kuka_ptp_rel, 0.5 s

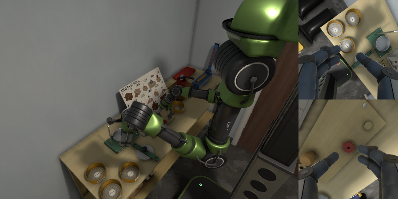R joints -14 3 81 25 -51 138, 512 -75 862, 0 0 -100, -71 -71 0, 36, tips 0 -27 146, 12 26 147, -12 26 147. L joints 42 -5 138 45 -104 115, 401 397 1157, 26 15 -95, 75 -65 10, 30, tips 0 24 146, 12 -23 147, -12 -23 147. Torso joints 792. Base. Camera -13 707 1765, 51 -59 -62, -76 -65 -1

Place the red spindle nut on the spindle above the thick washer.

R: PTP_REL {A1 0.02, A2 1.56, A3 -7.18, A4 2.38, A5 5.02, A6 -3.50}
R: GRIP(35.4)
L: GRIP(30.2)
